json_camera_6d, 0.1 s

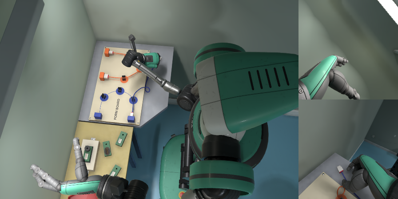R 14 -209 1587, 1 3 100, 100 -10 -1, 18, tips 15 23 124, 15 70 126, 7 43 74, -10 40 66, -22 39 59. L -232 140 757, -58 -74 34, 81 -54 20, 96, tips 15 12 123, 21 -106 124, 4 -106 125, -13 -107 122, -28 -104 102. Base. Camera 1440, -4 -40 -91
{"right": {"position": [0.014, -0.209, 1.587], "rotation": [-0.099, -0.995, 0.026, 0.995, -0.099, -0.006], "gripper": 0.018, "thumb": [0.015, 0.023, 0.124], "index": [0.015, 0.070, 0.126], "middle": [0.007, 0.043, 0.074], "ring": [-0.010, 0.040, 0.066], "little": [-0.022, 0.039, 0.059]}, "left": {"position": [-0.232, 0.140, 0.757], "rotation": [-0.034, -0.393, -0.919, 0.815, -0.544, 0.202], "gripper": 0.096, "thumb": [0.015, 0.012, 0.123], "index": [0.021, -0.106, 0.124], "middle": [0.004, -0.106, 0.125], "ring": [-0.013, -0.107, 0.122], "little": [-0.028, -0.104, 0.102]}, "base": [0.000, 0.000, 0.000]}

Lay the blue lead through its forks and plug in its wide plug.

{"right": {"position": [0.016, -0.211, 1.591], "rotation": [0.052, -0.999, 0.008, 0.996, 0.052, -0.075], "gripper": 0.019, "thumb": [0.015, 0.023, 0.124], "index": [0.015, 0.070, 0.125], "middle": [0.006, 0.043, 0.074], "ring": [-0.010, 0.040, 0.066], "little": [-0.021, 0.039, 0.059]}, "left": {"position": [-0.232, 0.140, 0.757], "rotation": [-0.034, -0.393, -0.919, 0.815, -0.543, 0.202], "gripper": 0.096, "thumb": [0.015, 0.012, 0.123], "index": [0.021, -0.106, 0.124], "middle": [0.004, -0.106, 0.125], "ring": [-0.013, -0.107, 0.122], "little": [-0.028, -0.104, 0.102]}, "base": [0.000, 0.000, 0.000]}
